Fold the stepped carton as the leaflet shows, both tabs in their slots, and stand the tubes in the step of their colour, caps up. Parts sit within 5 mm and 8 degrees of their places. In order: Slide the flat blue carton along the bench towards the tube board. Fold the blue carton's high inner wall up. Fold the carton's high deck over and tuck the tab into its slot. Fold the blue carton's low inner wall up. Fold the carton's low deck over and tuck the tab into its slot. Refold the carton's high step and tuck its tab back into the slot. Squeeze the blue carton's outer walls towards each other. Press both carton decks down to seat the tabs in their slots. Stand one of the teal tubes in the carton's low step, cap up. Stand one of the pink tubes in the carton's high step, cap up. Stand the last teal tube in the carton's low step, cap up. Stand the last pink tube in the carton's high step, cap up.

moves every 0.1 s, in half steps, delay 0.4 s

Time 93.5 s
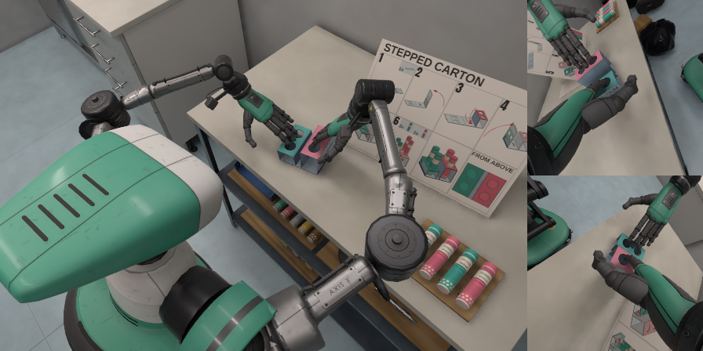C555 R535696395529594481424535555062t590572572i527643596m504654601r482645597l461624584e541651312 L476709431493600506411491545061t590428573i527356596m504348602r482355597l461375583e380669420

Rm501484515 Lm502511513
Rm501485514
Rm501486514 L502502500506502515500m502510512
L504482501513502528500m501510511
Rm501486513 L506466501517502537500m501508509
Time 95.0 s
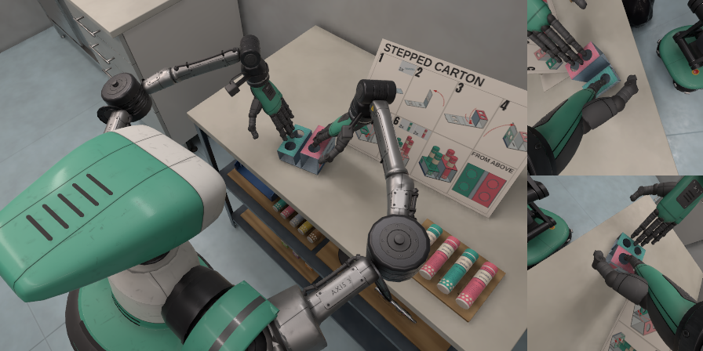C555 R536696395529594481424535554062t590572572i527643596m505655600r482645597l461624584e541651312 L473695433456587524423451541064t590428573i527356596m505342596r482355597l461375583e397658421

Rm501488512 L515518494
L515506492
L515500492
L515498494
Rm501487513 L517496494m500499499
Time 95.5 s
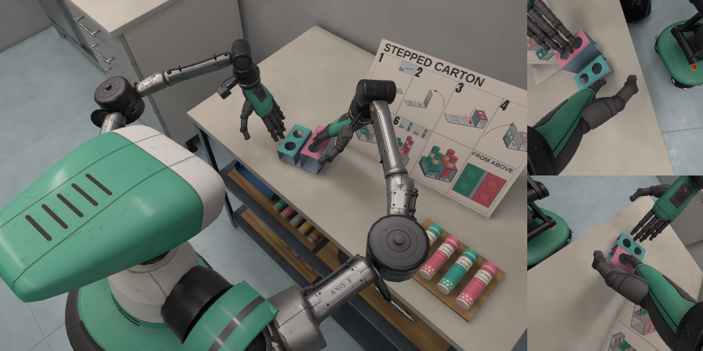C555 R535696395529594481424535554062t590572572i527643596m504655600r482645597l461624584e541651312 L469701436456587524423450540062t590428573i527356596m504346601r482355597l461375583e393661421

L515498494m500496495
Rm500486513 L511498495m499492491r500499498
Rm500485514 L504500499i499498497m499490488r499495493e500492500
L497502505i499497496m498489486r499495493
Rm500488512 L490502509i500499498m499487482r500498496
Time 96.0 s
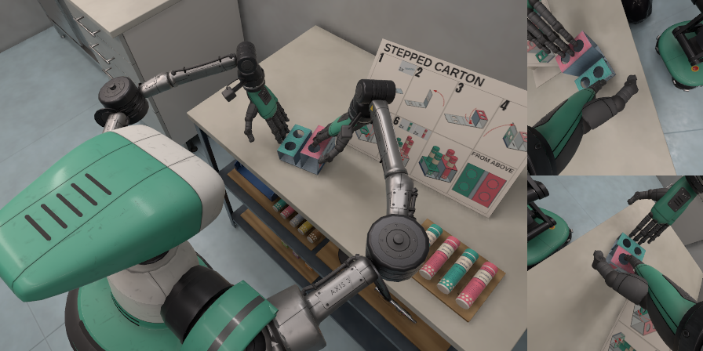C555 R535696395529594481424535554062t590572572i527643596m504655600r482645597l461624584e541651312 L472701434456586524423450540059t590428573i527357598m505350606r482355598l461375583e396661421

Rm501489511 L486498511i500500501m499489484r500500499
Rm501490510 L488496511i501501502m500492488r501503504
Rm501491510 L495496505m501497496
L500498502i500501501m502503506r500502504
Rm501491510 Lm502509512
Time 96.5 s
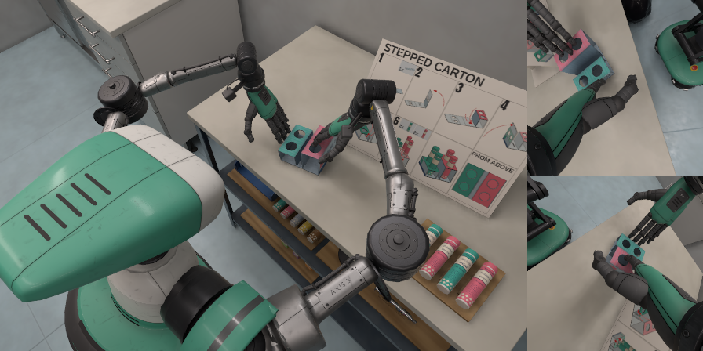C555 R535696395529594481424535555061t590572572i527643596m504653602r482645597l461624584e541651312 L471702435455586524424449540063t590428573i526355595m504345600r482352593l461375583e395660421

Rm501490511 Lm502512515r500501501
Rm501490510 Lm500505506
Rm501493508 Lm499499499r500498497
Rm501495505 L501502504m499496496
L501504506r499495494
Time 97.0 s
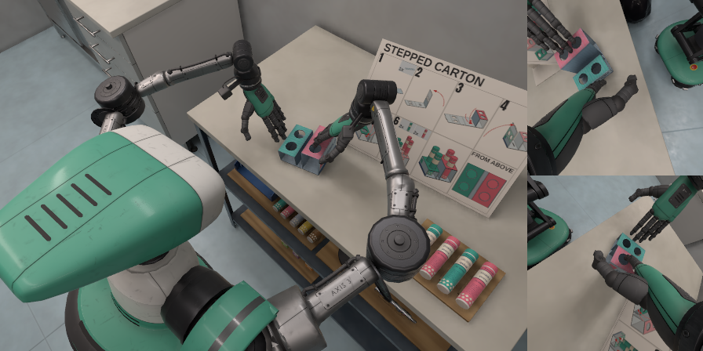C555 R536696395529594481424535555062t590572572i527643596m504655601r482645597l461624584e541651312 L469701436456586524423450540063t590428573i527356597m505344599r482354597l461375583e393660421

Rm500496504 Lm500499498
Rm500493507 Lm500497497r500498497
Rm500490511 Lm500496495r500501500
Rm500487514 Lm500497497r500502502
Rm500489512 Lm500501501
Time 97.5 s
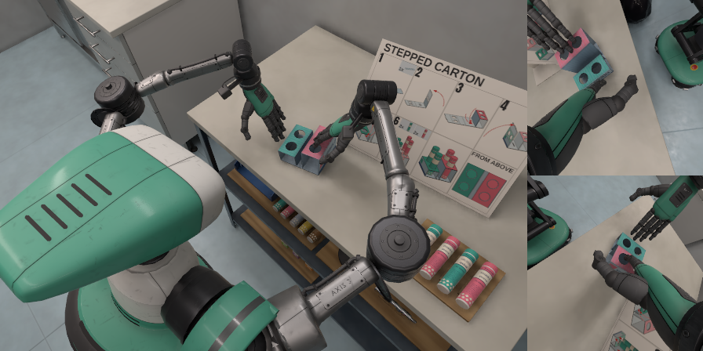C555 R536696395529594481424535555062t590572572i527643596m505656599r482645597l461624584e541651312 L469701436456587524423450540061t590428573i527356597m505347603r482355598l461375583e393660421

R502520500m500490512 L506502499m500501501
R503524497 L512504497m500498498
R503526497m500489512 L515502494
R503528497m500492509 L513502495
Rm501495505 L514500497m500501501
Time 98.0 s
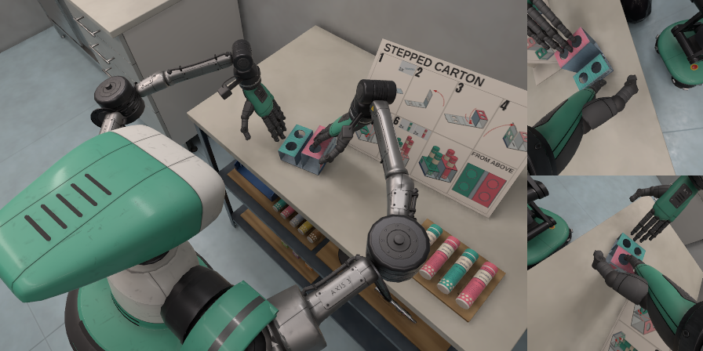C555 R536696395529594481424535555062t590572572i527643596m504654600r482645597l461624584e541651312 L469701436456587524423450540062t590428573i527356597m505346602r482355597l461375583e393660421

R502526500m501497503 L514500497m499500499
L513498495m499497496
Rm501491510 L511498495m498495492
Rm500486516 L510500498m498492490
Rm500485516 Li501499498m499490487r501500500
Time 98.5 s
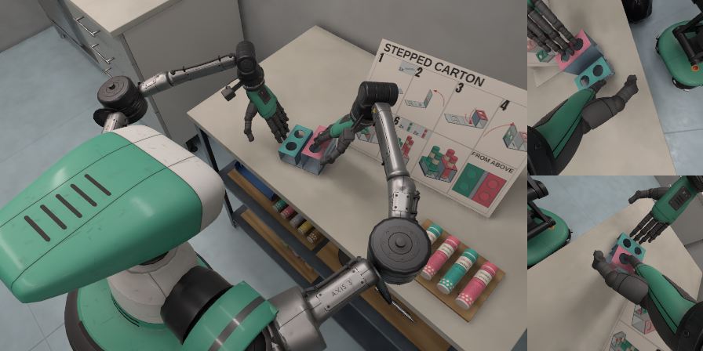C555 R536697395528594482424534555063t590572572i527643596m504657598r482645597l461624584e541652311 L471701435456587524423450540061t590428573i527356597m505347603r482355597l461375583e395660421

Rm500486515 Li501498496m499487484
Rm500485515 Li502497496
Rm500487514 Li500499499
Rm500488513 Li500501502
Rm500490512 Li499502503m498490487
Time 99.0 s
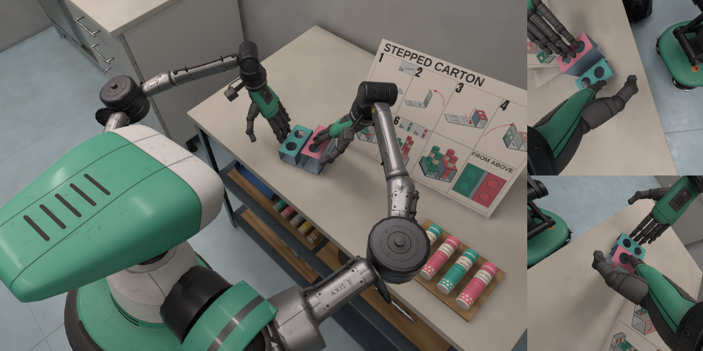C555 R536697395528594482424534555063t590572572i527643596m504657598r482645597l461624584e541652311 L472701434455586524424449540059t590428573i526357598m504351606r482355597l461375583e397660421

L510498498i499501502m498490488
Rm500487513 L512494497m498491489
Rm500486515 L513492495m498490487
Rm500485515 L513490495i500500499m498488483
Rm500485515 L513490495m499487483
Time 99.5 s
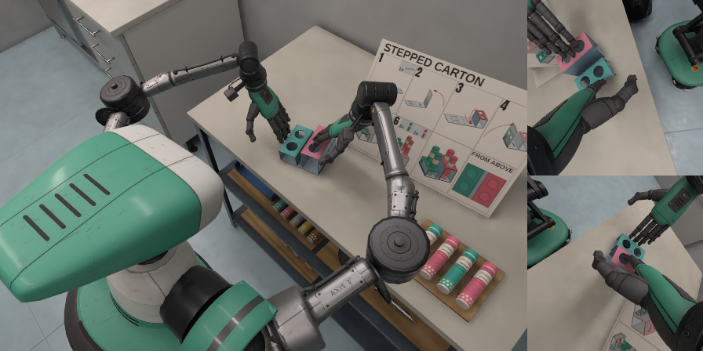C555 R536697395528594482423534555063t590572572i527643596m504656599r482645597l461624584e541652311 L472701434455586524424449540060t590428573i527357597m505349604r483355598l461375583e397660421

Rm500485515 Lm500487483
Rm501485514 L514494497m502487483
Rm502486514 L512496497m504489484
Rm503487513 Lm505490486
Rm503488512 Lm505488484
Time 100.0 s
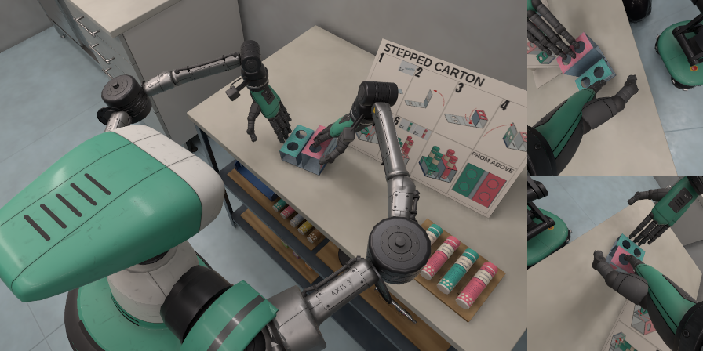C555 R536697395528594482423533555062t590572572i527643596m504654601r482645597l461624584e541652311 L473700434454585524424448540060t590428573i526357597m503349604r483355598l461375583e398659421

Rm503488512 Lm505487483
hold
Rm502489512 L509496496497504495500m503489485
Lm502492489
Rm501488512 Lm502495492
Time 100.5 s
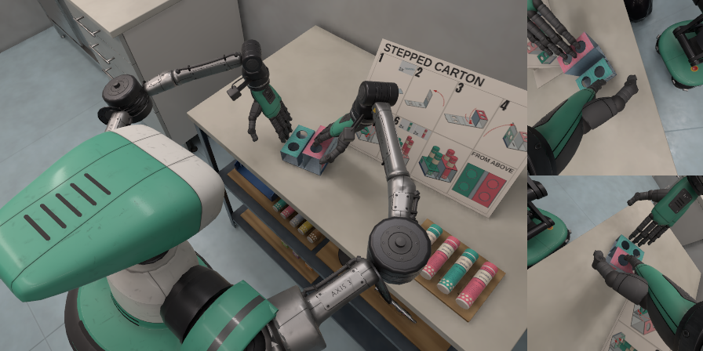C555 R536696395528594482423533555061t590572572i527643596m504653602r482645597l461624584e541652311 L474700434454585524424448539060t590428573i526357596m505349605r483355598l461375583e399659421

Rm500493508 Lm501495492
Rm500496504 L507498496m501492489
Rm500499501 L509500496m501487484
Rm500503495 L511502495m501488486
Rm500506492 L513502495m501489487
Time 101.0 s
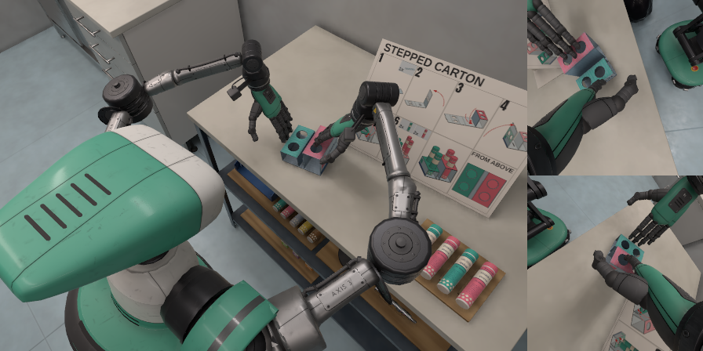C555 R536696395528594482424533556062t590572572i527643596m505654601r482645597l461624584e541652311 L474699434454585525424448539059t590428573i526357596m505350606r483355598l461375583e399659421

Rm500505492 L515502492m501489488
Rm500504493 L515502492m500490489
Rm501500499 Lm499491490
Rm502497505r501498503 L507500496m498491490
Rm502493510r502496505 Lm497492491
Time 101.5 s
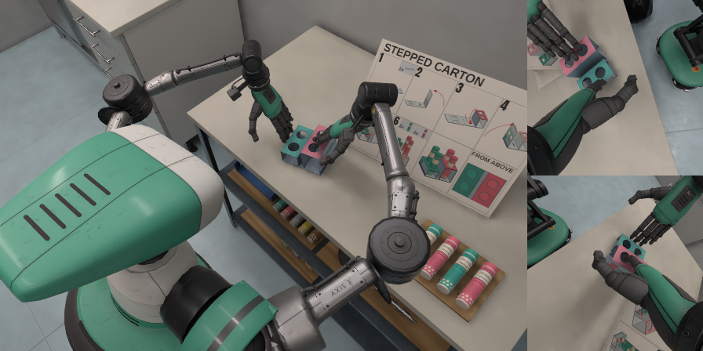C555 R536698395529594481424535555065t590572572i527643596m504660593r482645597l461624584e541652311 L474699433455586524424449539058t590428573i526357596m505353607r483355598l461375583e399659421

Rm503491514r502495506
Rm503489515r502498502 Lm497491490
Rm503488516r501500499
Rm503486517r500503495 Lm499491490
Rm502486517r499503496 L502500500m500490487
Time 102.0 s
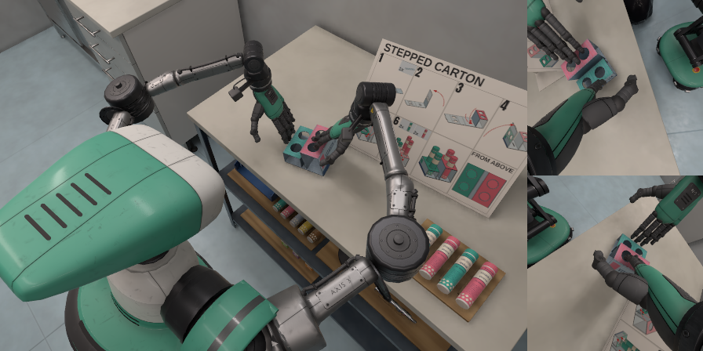C555 R536698395530593480424536554065t590572572i527643596m504662590r482645597l461624584e541652312 L476700433455586524424449540059t590428573i526357596m505351606r483355598l461375583e400660421

Rm502486516r499501499 L495500503500498498500m502488485
R502512500r499499502 L489496507500496498500m503488483
R497500505m502486516 L488486509m504490486
R492490510m501485516 L495478505m503494490
R486480511m500486514 L506474499m502499500
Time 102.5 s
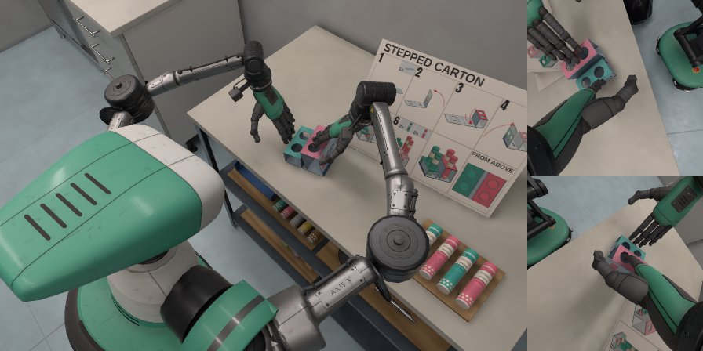C555 R536697395529594481424535555064t590572572i527643596m505659595r483646596l461624584e541652312 L475700433455586524424449540060t590428573i526357596m503349604r483355598l461375583e400660421

R480478513m498490509 L514480490m498506510
R471482517m497497502 L521490487m497507511e518490498
R464492521m497507493 L521504487m498506508e518494498
R464506521m500509491 L514516490
R471518517m501507493 L505524497
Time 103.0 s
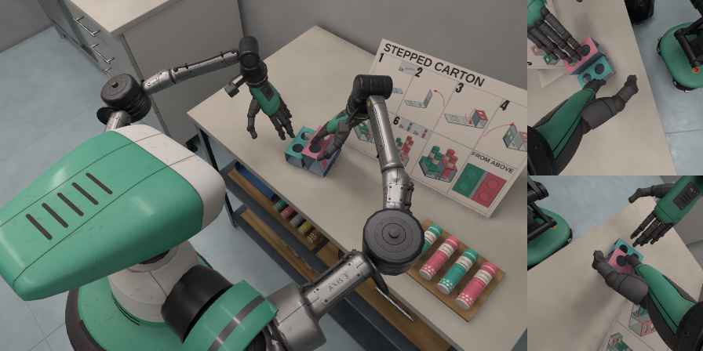C555 R534694397531593479424537554059t590572572i527643596m506648608r482645598l461624584e539650315 L474697434456586523423450539065t590428573i526357596m507339590r483355598l461375583e398659421

R484528510 L498526500
R493530504 L497524503
R498528500 L495530503m498501500
R504522499 L497532503m497502502
R510514498 L498530500m496504504
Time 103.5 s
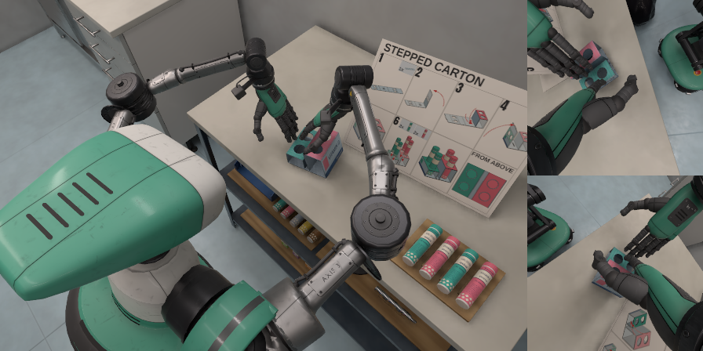C555 R527694402533591477425540553061t590572572i527643596m504652603r482645598l461624584e535649320 L478698431456587523423450539061t590428573i526357596m505347602r483355598l461375583e401658421

R516510496 L500526500m495506507
R519504493 Lm495512513
R519502491 Lm496511513
R520500491
R521500493 Lm497512513
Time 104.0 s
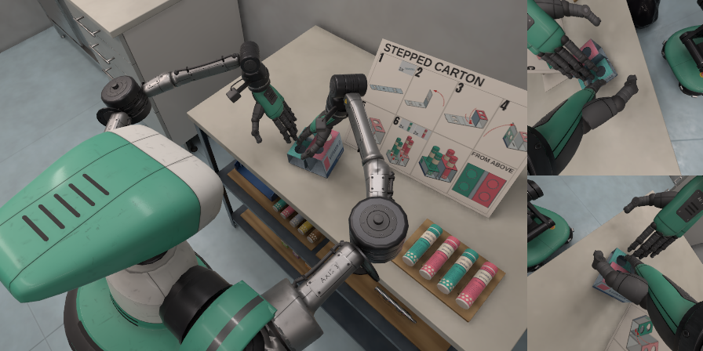C555 R526699401533591477425541553061t590572572i527643596m504653602r482645598l461624584e535651320 L477700432461589522420455540063t590428573i526357596m504343597r483355598l461375583e398660421

R519500493 Lm498515515
R515500494 Lm499515515
R513502495r500498502
R510504498i500500501r501496504 Lm500515515
Rl498503495 Lm501515515
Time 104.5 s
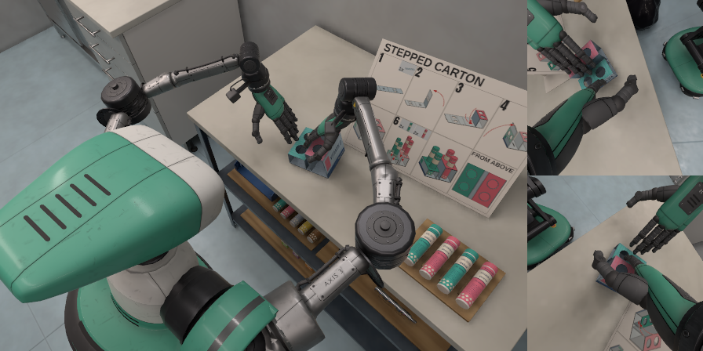C555 R530699399533591477425540553061t590572572i527643596m504653602r482645597l461624584e537652318 L477700431462590522420456540063t590428573i526357596m503344599r483355598l461375583e397661421

Rl497503494
Rr500500501l496503494 Lm501515514
Ri500500499l496503494 Lm501514514
Rr499502499l498503494
Ri500500499l502502498 Lm500515514
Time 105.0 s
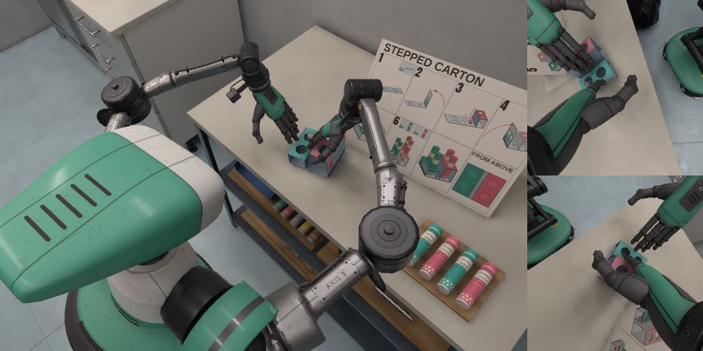C555 R532699398533592477425540553061t590572572i527644597m504653602r483644598l461624584e538652316 L478700431462590522419457540062t590428573i526357596m504345600r483355598l461375583e397661421

Rl503500501
Rr500502497l503499503 Lm499515515
R503500503l502498504 Lm499516515
R503502505l502498503 L495522503
Rr500503496l501498502 Lm498515514
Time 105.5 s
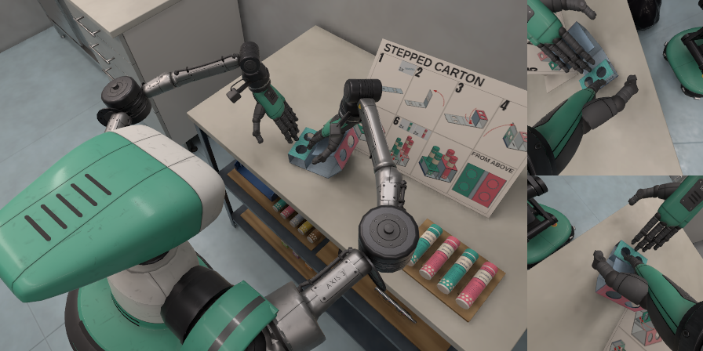C555 R532700398533591477425540553061t590572572i527643596m504653602r482645598l458627580e538652316 L478700431462590521419457540062t590428573i526357596m505345600r483355598l461375583e397661421

Rl500500499 Lm498515514
Lm498515514
Rl499503496
R502500501 L495522503
R505484503498498499500 L499514502504500518500
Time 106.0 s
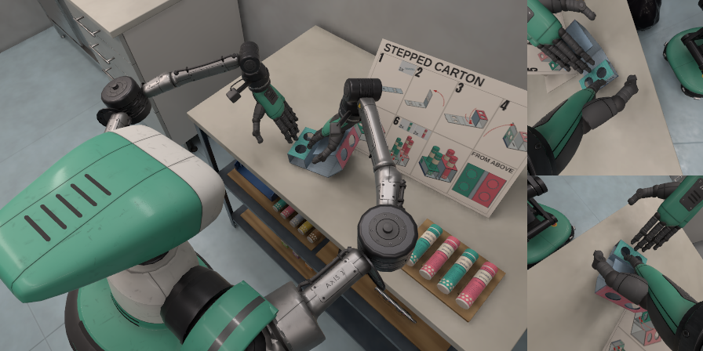C555 R532699398533591477425540553061t590572572i527643596m504653602r482644598l462623585e538652317 L478700431462590521419457540062t590428573i526357596m504346601r483355598l461375583e397661421

R507466504497494497500l500501498 L503506503504502518500m499515514
R515444501497494497500 L506496501
R524432490497498497500 L508488498m500509508
R543428475497500497500l497504494 L515482492m500501501
R561434463497500495500l497504494 L523478486m500491491
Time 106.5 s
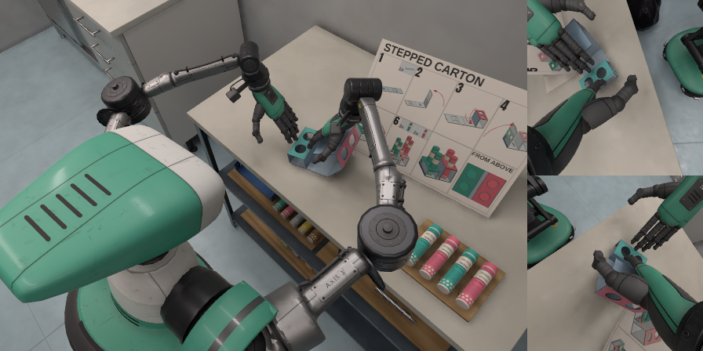C555 R533698398534591476425541552061t590572572i527643596m504653602r482645597l461624584e537651317 L478700431462590521420457540061t590428573i526357596m504347603r483355598l461375583e397660421

R575450453l499502497 L532484478m500490490
R580472448497500497500l501500501 L537494475m500493493
R577498451497500495500 L532508478e529494493
R566518460495500495500l501500501 L521518487
R543534473495502495500l501498502 L509520494
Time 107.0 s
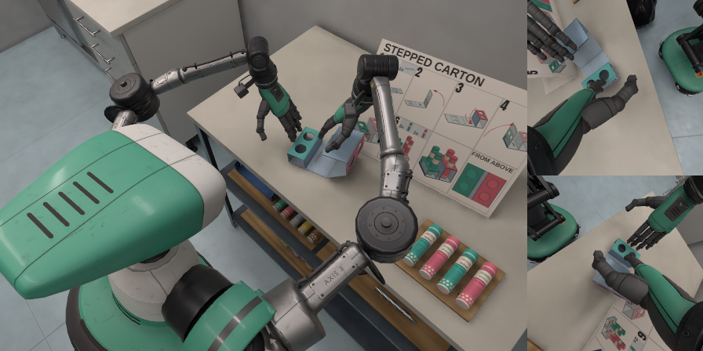C555 R541682394537589475425545549061t590572572i527643596m504653602r483645597l460626582e537644316 L481696430457587523423451541058t590428573i526357596m504354609r483355598l461375583e404658421

R521540487 L500522500
R504536499499500496500l500501498 L495520503m501500500
R497528503l499504495 L493524504
R497518503m501500500 L495522503m501502502
Rm502500500l500502497 Lm501504504
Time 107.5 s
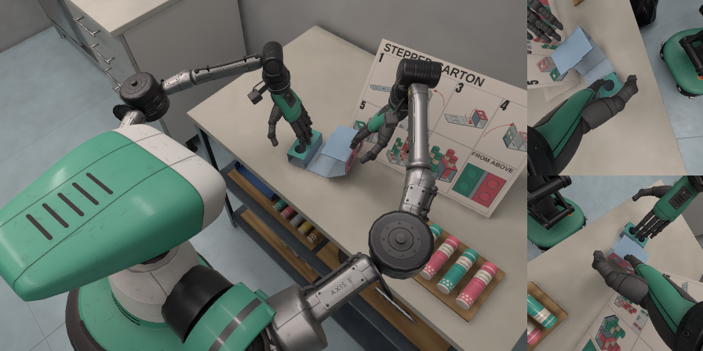C555 R559682384540587473427548548061t590572572i527643596m504653602r483645597l461624585e541644309 L488698426456587523423450540061t590428573i526357596m504347602r483355598l461375583e410658419

Rm503500500l500499500 Lm500507507
Rm504500500l501498502 Lm500509510
Rm504500501 Lm499510511
R500498502 Lm499508510
R497490503498500500500m501499502 Lm498508509
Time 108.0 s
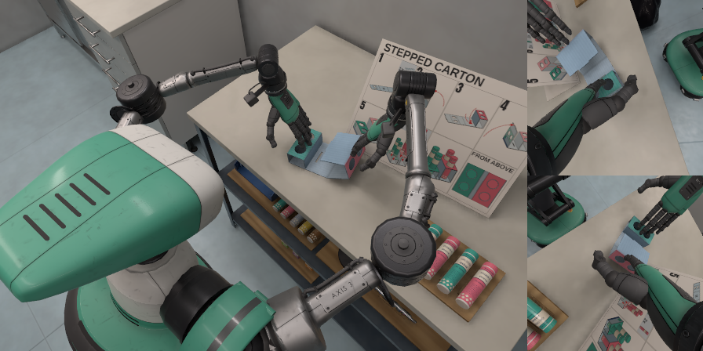C555 R559687384542587473428550548061t590572572i527643596m504653602r483646597l461625583e542647308 L487699427459589522421453540062t590428573i526357596m505344599r483355598l461375583e408659420

R495482503m499499500 Lm498508509
R499478502m496504494
R506484501m495505492 Lm499508508
R514498497m497501498 Lm499506505
R517514494500502500500m500497503 Lm500503503
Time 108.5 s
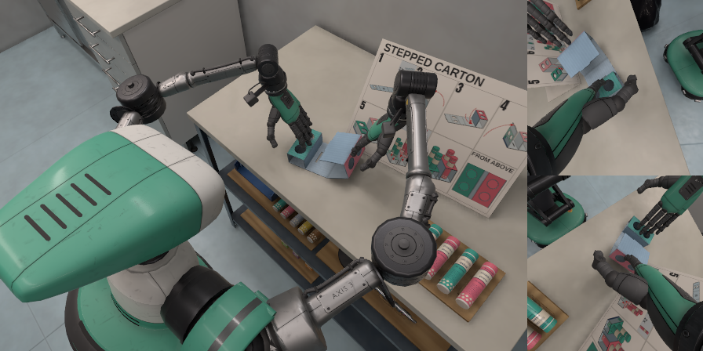C555 R559687383541587473428549548061t590572572i527643596m507654602r482646597l462623585e542646308 L487699426460589522421454541061t590428573i526357596m504346602r483355598l461375583e408659420

R515526492m502497505 Lm500504504
R507532496m503497505 Lm501505505
R502532501m504496506 Lm501506506
R499526504m505495506 Lm501507508
Rm505496504 Lm501508509
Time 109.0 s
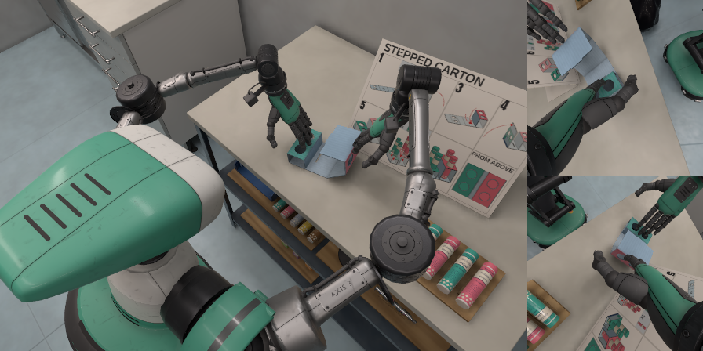C555 R560684383541587472428550548062t590572572i527643596m502655598r482646597l462623585e541646309 L487699426460589522421454541062t590428573i526357596m504346601r483355598l461375583e408659420

Rm505501498 Lm500507509
Rm503505492
Rm500505492 Lm500508509
Rm497507490 Lm499506506
Rm494506493 Lm499501500
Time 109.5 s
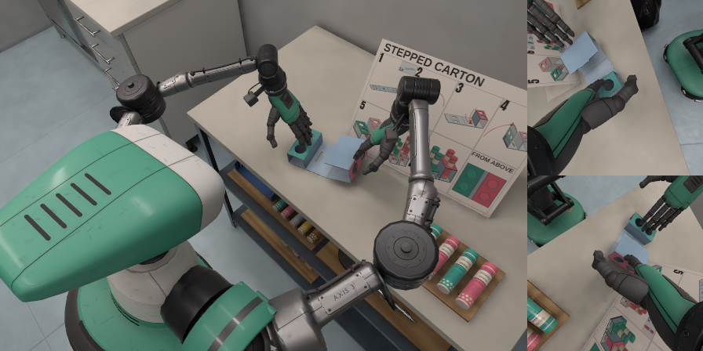C555 R560690383541587472428549549059t590572572i527643596m506650607r482646597l462623585e543648307 L487699426460589522421454541062t590428573i526357596m505346601r483355598l461375583e408659420

Rm492499503 Lm499498497
Rm492495508 Lm499500499
Rm495494508 Lm499503503
Rm500491511r500501499 Lm500506506
Rm505491509 Lm500509510
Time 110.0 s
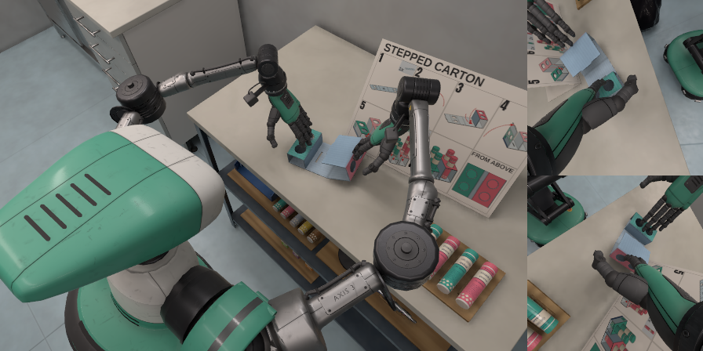C555 R560690382541587472428549549064t590572572i527643596m505658595r482646597l462623585e543648307 L487699426460589522421454541062t590428573i526357596m504346601r483355598l461375583e408659420

Rm510497503 Lm500508510
Rm513506493 Lm500505508
Rm512506493r500499500 Lm500506508
Rm507506493 Lm500507509
Rm499506492r500499501 Lm500508509
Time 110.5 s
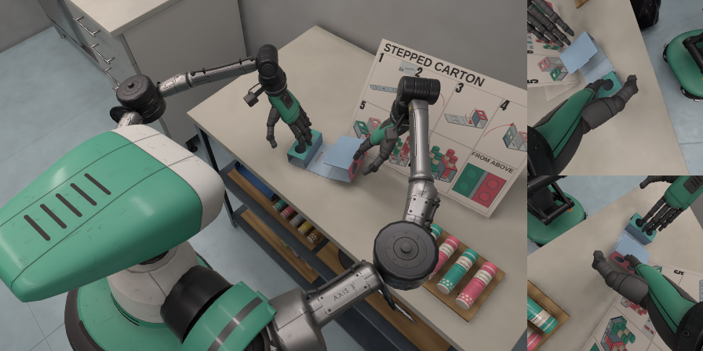C555 R560690382541587472428549549058t590572572i527643596m500648609r482647596l462623585e543648307 L487699426460589522421454541062t590428573i526357596m504345599r483355598l461375583e408659420

Rm489506492r500499501 Lm500503504
Rm485506492 Lm500496495
Rm485505492 Lm500494492
Rm486504491 Lm500495492
Rm494505491 Lm500495492
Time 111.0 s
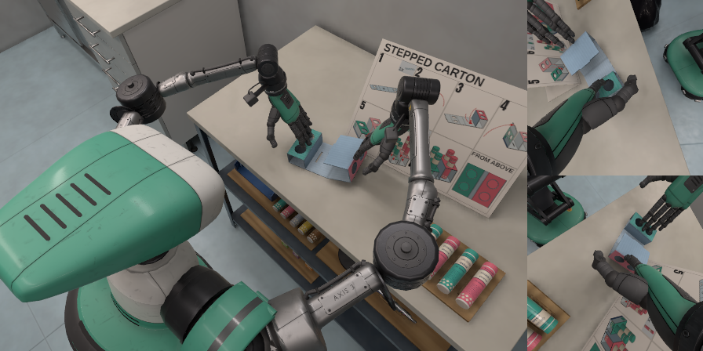C555 R560690382541587472428549549061t590572572i527643596m513653603r482646596l462623585e543648307 L487699426460589522421455541061t590428573i526357596m504347603r483355598l461375583e408659420

Rm504505492 Lm500496494
Rm515505492 Lm499497495
Rm516503495 L500508500m499502503
Rm516501497 Lm500509513
Rm513500499 Lm501513518
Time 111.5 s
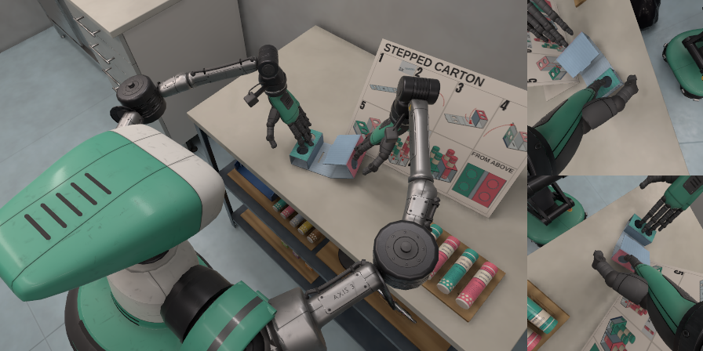C555 R560690383541587472428549549064t590572572i527643596m493658595r482645597l462623585e543648307 L487700427459588522421453541065t590428573i526357596m505340593r483355598l461375583e408659420

Rm507499501 Lm501513517
Rm496497505 Lm502513517
Rm484493511 Lm503514516
Rm485490514 Lm503514516
Rm485488513 Lm503515516
